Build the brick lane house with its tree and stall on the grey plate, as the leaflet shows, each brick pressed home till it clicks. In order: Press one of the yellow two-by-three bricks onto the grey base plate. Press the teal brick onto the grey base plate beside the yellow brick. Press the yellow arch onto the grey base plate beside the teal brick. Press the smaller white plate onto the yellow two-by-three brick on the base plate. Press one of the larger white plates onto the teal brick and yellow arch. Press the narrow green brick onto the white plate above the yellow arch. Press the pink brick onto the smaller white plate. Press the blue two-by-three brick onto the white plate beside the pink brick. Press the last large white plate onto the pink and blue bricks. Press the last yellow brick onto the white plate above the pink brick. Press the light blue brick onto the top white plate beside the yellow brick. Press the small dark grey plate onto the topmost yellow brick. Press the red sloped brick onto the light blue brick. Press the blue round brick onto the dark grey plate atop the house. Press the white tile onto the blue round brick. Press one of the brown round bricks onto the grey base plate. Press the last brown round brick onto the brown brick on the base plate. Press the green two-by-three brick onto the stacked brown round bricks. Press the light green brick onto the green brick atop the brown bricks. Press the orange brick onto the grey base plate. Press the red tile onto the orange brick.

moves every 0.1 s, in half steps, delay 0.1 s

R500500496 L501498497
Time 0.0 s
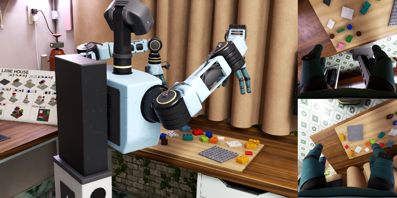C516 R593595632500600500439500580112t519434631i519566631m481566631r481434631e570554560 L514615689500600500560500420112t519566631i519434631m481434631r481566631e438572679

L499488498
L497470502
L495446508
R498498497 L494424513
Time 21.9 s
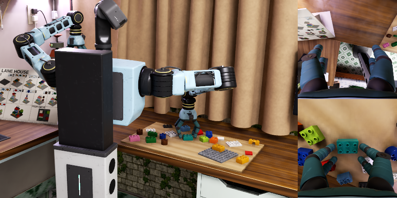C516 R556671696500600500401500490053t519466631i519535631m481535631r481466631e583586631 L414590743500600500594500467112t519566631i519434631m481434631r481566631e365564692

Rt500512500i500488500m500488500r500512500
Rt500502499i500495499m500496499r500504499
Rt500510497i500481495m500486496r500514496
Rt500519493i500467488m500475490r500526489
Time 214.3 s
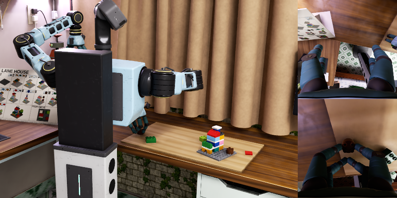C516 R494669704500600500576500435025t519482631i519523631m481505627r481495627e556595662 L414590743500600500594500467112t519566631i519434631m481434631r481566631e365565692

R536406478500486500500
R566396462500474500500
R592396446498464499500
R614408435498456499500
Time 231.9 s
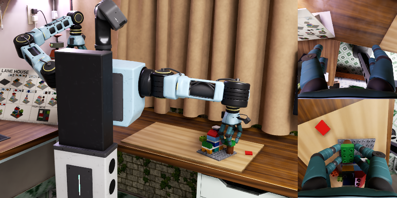C516 R598660649499600498425498433031t518477630i519524631m481524631r481477631e583588577 L414590743500600500594500467112t519566631i519434631m481434631r481566631e365564692

R498452499r500497500
R490424512500502500500t500498500i500502500r500497500
R480406530500506500500t500498500m500501500
R459404565500510500500r500498500
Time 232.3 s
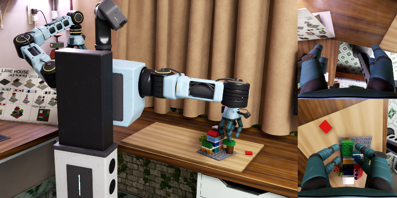C516 R597650650499600498425498434036t518474631i519526631m481526631r481474631e583587576 L414589743500600500594500467112t519566631i519434631m481434631r481566631e365564692

R441418597501514498500i500501500m500501500
R425448621501518498500
R417478634501520498500
R414514637502522499500e519488637 Le500500500
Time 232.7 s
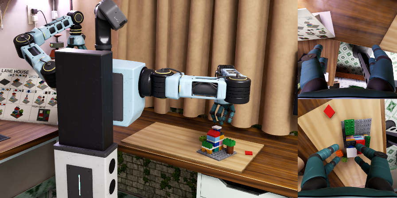C516 R588640667500600498419499441038t518473631i519527631m481527631r481473631e588586591 L414589743500600500594500467112t519566631i519434631m481434631r481566631e365564692

R418544630502522501500
R428570612504518499500
R443588589504516499500
R460596561
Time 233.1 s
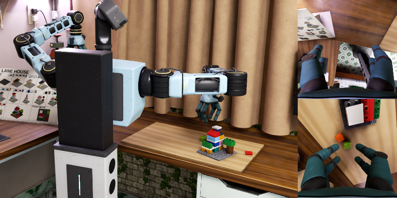C516 R575651687500600499413499451038t518473631i519527631m481527631r481473631e588586611 L414589743500600500594500467112t519566631i519434631m481434631r481566631e365564692

R474594538
R486582519
R494566506
R498542499
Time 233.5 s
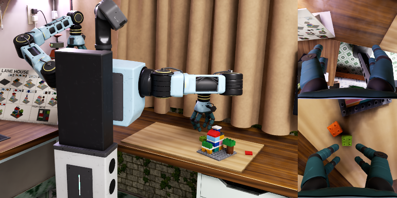C516 R573663691500600500412500452038t518473631i519527631m481527631r481473631e587589618 L414589743500600500594500467112t519566631i519434631m481434631r481566631e365564692

hold
hold
R501502498
hold
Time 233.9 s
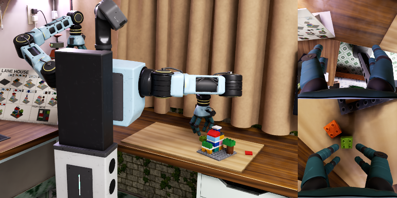C516 R573665691500600500412500452038t518473631i519527631m481527631r481473631e587590618 L414589743500600500594500467112t519566631i519434631m481434631r481566631e365564692

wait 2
R501512498500502500500
R501522498
R500528500
R500528500
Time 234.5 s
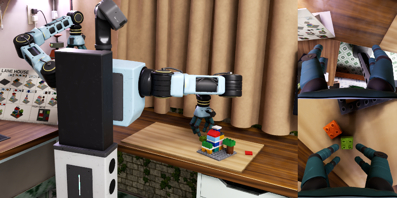C516 R573667691500600500412500452038t518473631i519527631m481527631r481473631e587591618 L414589743500600500594500467112t519566631i519434631m481434631r481566631e365564692

R500522500
R501516498
hold
hold
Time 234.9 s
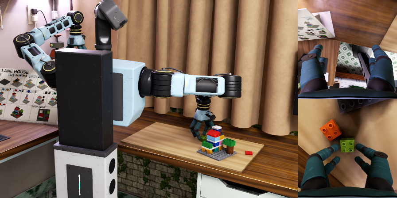C516 R573670691500600500412500453038t518473631i519527631m481527631r481473631e587592619 L414589743500600500594500467112t519566631i519434631m481434631r481566631e365564692

hold
hold
Rt500505500i500494500m500495500r500505500
Rt500511500i500488500m500489500r500511500
Rt500511500i500488500m500489500r500511500
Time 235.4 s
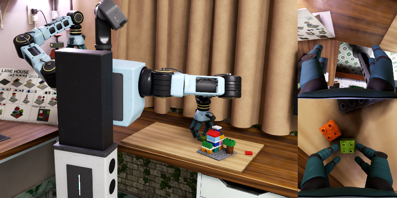C516 R573671691500600500412500453029t518477631i519523631m481523631r481477631e587592619 L414589743500600500594500467112t519566631i519434631m481434631r481566631e365564692

Rt500502500i500498500m500498500r500502500
Rt500507497i500486494m500491496r500510496
Rt500516492i500472486m500479489r500521489
R499496498t500523489i500464480m500471483r500529483
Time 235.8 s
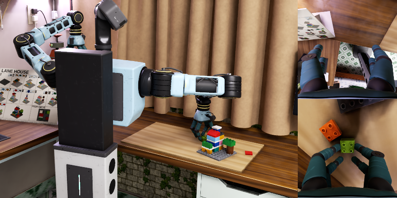C516 R573671691500600500412500453026t518479630i519521631m481511627r481489628e587592619 L414589743500600500594500467112t519566631i519434631m481434631r481566631e365564692

R499480498i500466482m500479488r500521488
R501458496t501524490i500464481m500483491r500518490
R505426491e505474483
R510398482500498500500e509464471
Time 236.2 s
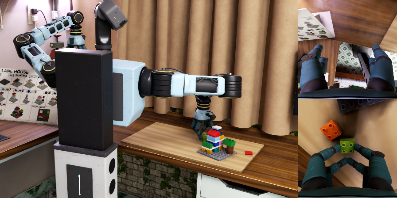C516 R573667691500600500412500453025t519479630i519520631m481505625r481495625e587590618 L414589743500600500594500467112t519566631i519434631m481434631r481566631e365564692

R521376460500492500500
R531370438498488499500
R548378412498484499500
R559396390498482501500
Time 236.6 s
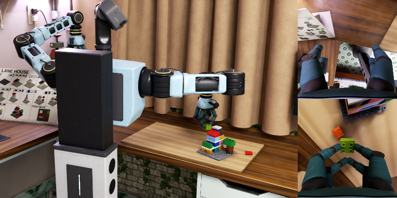C516 R577649685500600501414501449025t519479630i519520631m481505625r481495625e589585607 L414590743500600500594500467112t519566631i519434631m481434631r481566631e365564692

R570428373498478501500
R573458363498476501500
R572498367498478499500
R563528381498480499500
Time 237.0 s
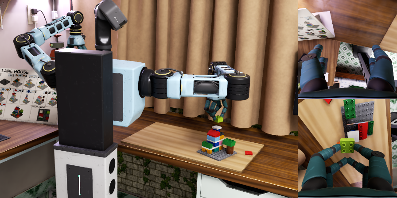C516 R589638664500600501421500439025t519479630i519520631m481505625r481495625e587586586 L414589743500600500594500467112t519566631i519434631m481434631r481566631e365564692

R549556408498484499500
R532570437
R517568464498494499500
R508556481
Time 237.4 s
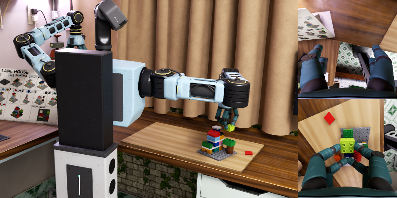C516 R595647652500600500425500433025t519480630i519520631m481505625r481495625e583588576 L414589743500600500594500467112t519566631i519434631m481434631r481566631e365564692

R501536490
R499518496
hold
Rt499524490i501464480
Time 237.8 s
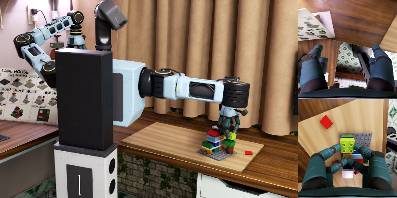C516 R596652651500600500426500433025t519480630i519520631m481505625r481495625e583588576 L414589743500600500594500467112t519566631i519434631m481434631r481566631e365564692

Ri501464480
Ri501464480
Ri501464480
Ri501464480
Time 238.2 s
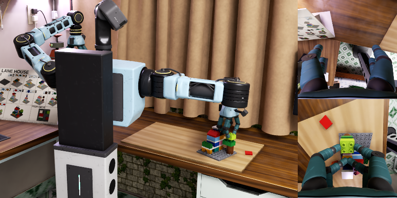C516 R596652651500600500426500433025t518480630i519520631m481505625r481495625e583588576 L414589743500600500594500467112t519566631i519434631m481434631r481566631e365564692

Ri501464480
Ri501464480
Ri501464480
Ri501464480
Ri501464480
Ri501464480
Ri501464480
Ri501464480
R498502499498500501500i501464480
R500504500496500501500i501464480
R500508500i501464480
R500508500i501464480
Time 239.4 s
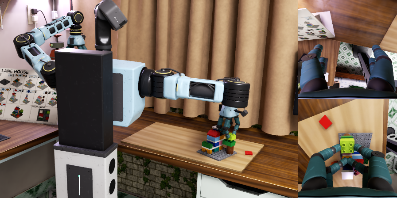C516 R596653651499600498426498433025t518480630i519520631m481505625r481495625e583588577 L414589743500600500594500467112t519566631i519434631m481434631r481566631e365564692

R498510499i501464480
R498510499i501464480
R498514499i501464480
R499516498i501464480
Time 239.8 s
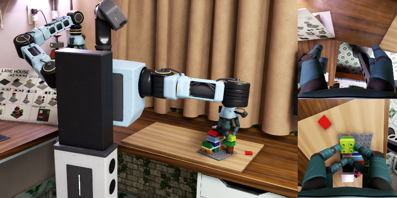C516 R596654651499600498426498433025t518480630i519520631m481505625r481495625e584588578 L414589743500600500594500467112t519566631i519434631m481434631r481566631e365564692

R499520498i501464480
R501524498i501464480
Ri501464480
R499518498
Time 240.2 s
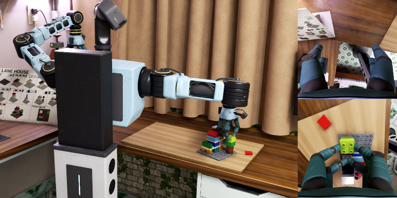C516 R596656651500600498426499433025t518480630i519520630m481505625r481495625e584588578 L414589743500600500594500467112t519566631i519434631m481434631r481566631e365564692

hold
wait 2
R501506498t500512496i500481493m500491495r500509495
R501498498t500499500i500500501m500501500r500501500
R501494498t500498500i500502500m500502500r500498500
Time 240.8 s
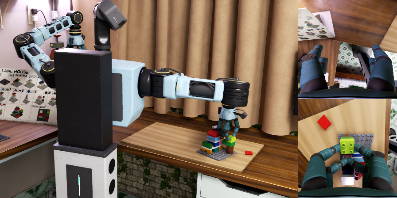C516 R596656651501600497426499433026t518479630i519521630m481506626r481495626e584588578 L414590743500600500594500467112t519566631i519434631m481434631r481566631e365564692

R499488498t500496500i500504500m500504500r500496500
R499470498t500494500i500505499m500512502r500487502
R496448501t500493501i500506500m500515504r500485504
R491420516502496501500t500498501i500503500m500514504r500485504
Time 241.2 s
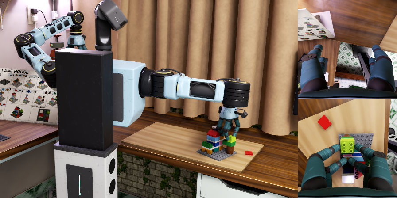C516 R596653651500600498426498433036t518474630i519526630m481513627r481487627e583587577 L414589743500600500594500467112t519566631i519434631m481434631r481566631e365564692

R484404539502492499500m500510503r500489503
R470416579506480495500m500506502
R454444616509472492500m500504501r500496501
R444484642511464491500
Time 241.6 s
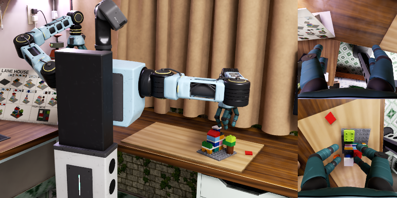C516 R592639661502600501431501427039t518473631i519528631m481526631r481474631e586586584 L414589743500600500594500467112t519566631i519434631m481434631r481566631e365564692

R440522647513464491500e521488623 Le500498500
R449564627512468493500r500499500
R461592595510476495500m500501500
R477606556507484496500
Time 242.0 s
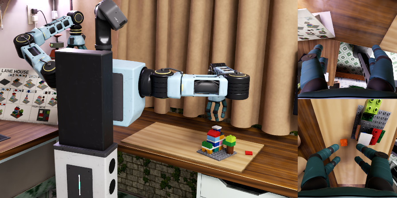C516 R585644680504600506444507418039t518473631i519528631m481527631r481473631e589585602 L414590743500600500594500467112t519566631i519434631m481434631r481566631e365564692

R488606526
R496592507
R498574499
R499548498
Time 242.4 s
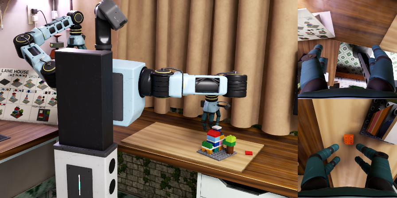C516 R583660686505600508448509415039t518473631i519528631m481527631r481473631e589588607 L414589743500600500594500467112t519566631i519434631m481434631r481566631e365564692

hold
hold
hold
hold
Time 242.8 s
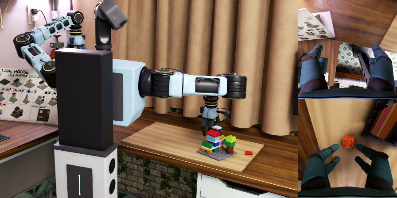C516 R583664686505600508448510415039t518473631i519528631m481527631r481473631e589589607 L414589743500600500594500467112t519566631i519434631m481434631r481566631e365564692

hold
R499512498
R499526498
R499534498
R499534498
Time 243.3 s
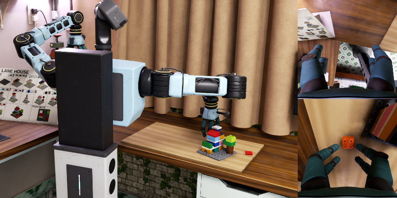C516 R583667686505600508448510415039t518473631i519528631m481527631r481473631e589590608 L414589743500600500594500467112t519566631i519434631m481434631r481566631e365564692

R501526498
R499518498
hold
hold
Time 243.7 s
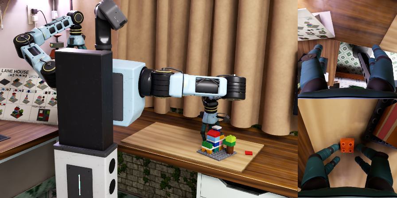C516 R583671685505600508448510415039t518473631i519528631m481527631r481473631e588591609 L414589743500600500594500467112t519566631i519434631m481434631r481566631e365564692

hold
hold
Rt501511500i500489500m500489500r500512500
hold
Rt500511500i500489500m500488500r500512500
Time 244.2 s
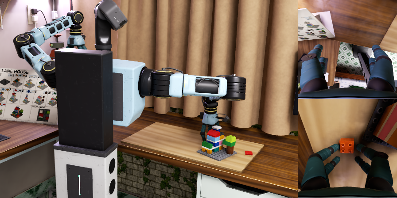C516 R583671685505600508448510415030t519478631i519524631m481523631r481477631e588591609 L414589743500600500594500467112t519566631i519434631m481434631r481566631e365564692

Rt500498500i500501500m500495500r500505500
Rt500502499i500497499m500499500r500501500
Rt500512496i500483495m500488495r500512495
Rt500521492i500470488m500476488r500525487
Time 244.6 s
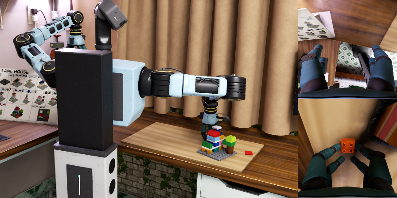C516 R583671685505600508448510415029t519479631i519524631m481516631r481485631e588591609 L414589743500600500594500467112t519566631i519434631m481434631r481566631e365564692

Rt500526488i500462480m500469481r500531480
R501488498m500478485r500522485
R501466498i500462480m500478486r500522486
R500434500
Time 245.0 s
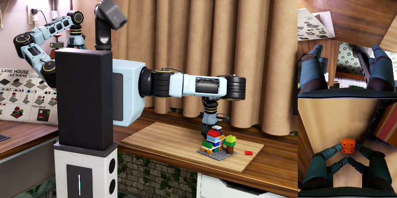C516 R583670685505600508448510415025t519482630i519523631m481506627r481496626e589590608 L414589743500600500594500467112t519566631i519434631m481434631r481566631e365564692

R500402500
R499378491500494500500
R499364475500484500500
R500374446500464500500
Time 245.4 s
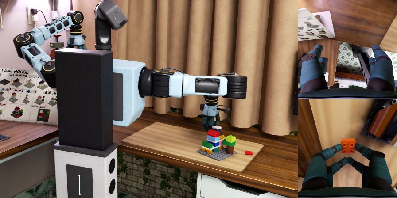C516 R583653685505599509450511414025t519482630i519523631m481506627r481496627e589587604 L414589743500600500594500467112t519566631i519434631m481434631r481566631e365564692

R502404411500440500500
R503440382500420500500
R504470365498406499500
R501492358498400501500e458516364 Le500500500
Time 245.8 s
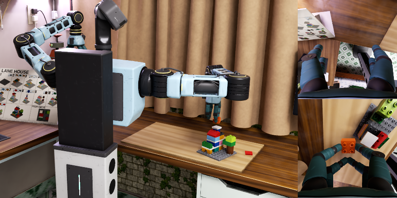C516 R583641672503599511478511403025t519482630i519523631m481506627r481496627e587586587 L414589743500600500594500467112t519566631i519434631m481434631r481566631e365564692

R502506356498398501500
R500522358498398501500
R499538360498400501500
R499560374498410501500
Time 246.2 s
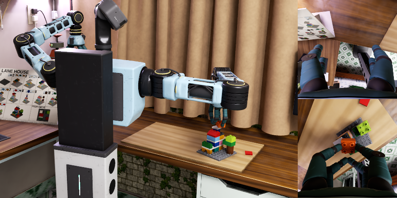C516 R584642650497599511531511406025t519482630i519523631m481506627r481496627e577589566 L414589743500600500594500467112t519566631i519434631m481434631r481566631e365564692

R500582398499428502500e441508427
R499594427499450502500e461504457
R500596458500472500500e484504485
R500588479
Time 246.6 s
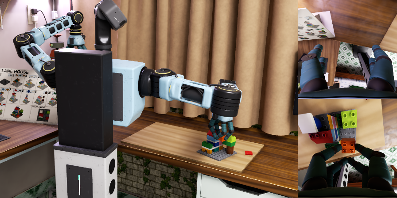C516 R584654635493599508564511424025t519482630i519523631m481506627r481496627e570590557 L414589743500600500594500467112t519566631i519434631m481434631r481566631e365564692

R499574491
R497552495
hold
hold
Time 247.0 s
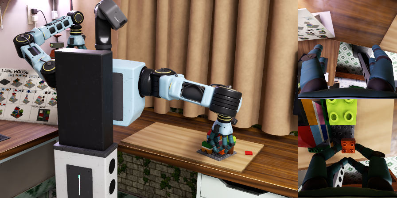C516 R584666634493599508566511426025t519482630i519523631m481506627r481496627e571589558 L414589743500600500594500467112t519566631i519434631m481434631r481566631e365564692

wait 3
Rt500523490i500461479
hold
hold
R498500501494498494500
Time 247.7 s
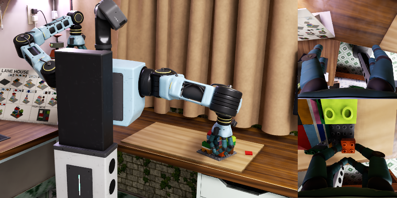C516 R584667633493599508566511426025t519482630i519523631m481506627r481496627e571589558 L414589743500600500594500467112t519566631i519434631m481434631r481566631e365564692

R496502505487498488500
hold
R497504503
R498504499497500497500
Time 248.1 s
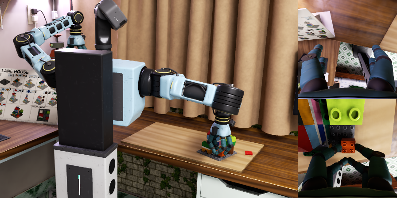C516 R584667634498600502567503426025t519482630i519523631m481506627r481496627e573589561 L414590743500600500594500467112t519566631i519434631m481434631r481566631e365564692

R496506499
R498508499
R498510499
R501514498
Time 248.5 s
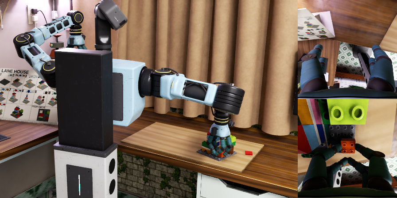C516 R583668634498600502567503426025t519482630i519523631m481506627r481496627e574588561 L414589743500600500594500467112t519566631i519434631m481434631r481566631e365564692

R501516498
R499520498
R501524498
R501520498
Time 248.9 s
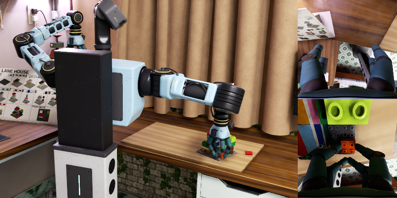C516 R583670634499600502567502426025t519482630i519523631m481506627r481496627e574588562 L414589743500600500594500467112t519566631i519434631m481434631r481566631e365564692

Rt500524489i500462480
hold
hold
R501506498t500513496i500479493m500488494r500512494
R501498498t500499500i500499500m500499500r500499500
